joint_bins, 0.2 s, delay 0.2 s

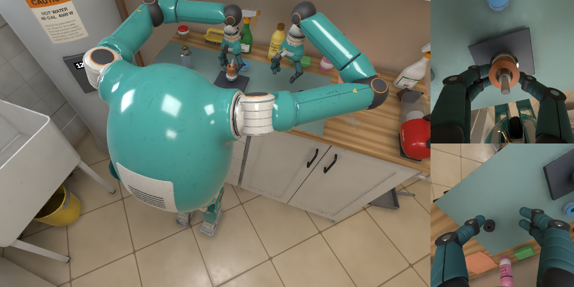R joints 67 76 -34 121 97 -105 -2, 383 -277 1054, 6 1 -100, 48 88 4, 57, tips 0 -38 145, 12 36 147, -12 37 146. L joints 98 28 -72 91 89 -90 154, 435 -42 986, 6 -1 -100, -32 -95 -1, 37, tips 0 31 145, 12 -24 146, -12 -21 147. Torso joints 481. Base. Camera -382 -283 1638, 52 20 -83, 36 -93 -1

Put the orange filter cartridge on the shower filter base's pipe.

128 128 128 128 128 128 128 116 128 128 128 128 128 128 128 128 128 127 128 128 128 127 129 128 44 128 128 128 128 128 128 128 128 128 128 128 128 128
